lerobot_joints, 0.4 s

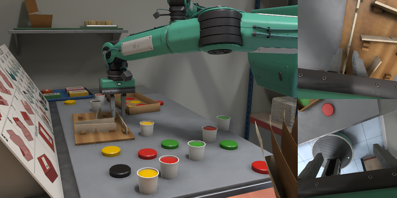R joints 121 65 -99 128 -67 97 -116, 414 -283 239, 0 0 -100, 0 -100 0, 110. L joints 94 9 -105 65 100 -79 150, 698 10 45, 0 0 -100, 100 9 -1, 22. Torso joints 519. Base. Camera 770 993 332, -17 -96 -23, -98 18 0
{"right_j1.pos": 121.5, "right_j2.pos": 64.7, "right_j3.pos": -98.7, "right_j4.pos": 128.3, "right_j5.pos": -67.3, "right_j6.pos": 97.2, "right_j7.pos": -115.9, "right_grip.pos": 100, "left_j1.pos": 94.3, "left_j2.pos": 9.5, "left_j3.pos": -104.9, "left_j4.pos": 65.4, "left_j5.pos": 100.1, "left_j6.pos": -78.8, "left_j7.pos": 149.8, "left_grip.pos": 20, "t1.pos": 519.3, "forward.pos": 0.0, "left.pos": 0.0, "turn_left.pos": 0.0}

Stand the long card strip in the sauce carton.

{"right_j1.pos": 121.5, "right_j2.pos": 64.7, "right_j3.pos": -98.7, "right_j4.pos": 128.3, "right_j5.pos": -67.3, "right_j6.pos": 97.2, "right_j7.pos": -116.0, "right_grip.pos": 100, "left_j1.pos": 94.0, "left_j2.pos": 9.4, "left_j3.pos": -105.0, "left_j4.pos": 65.2, "left_j5.pos": 99.8, "left_j6.pos": -78.6, "left_j7.pos": 149.7, "left_grip.pos": 20, "t1.pos": 519.3, "forward.pos": -0.1, "left.pos": 0.0, "turn_left.pos": 0.0}
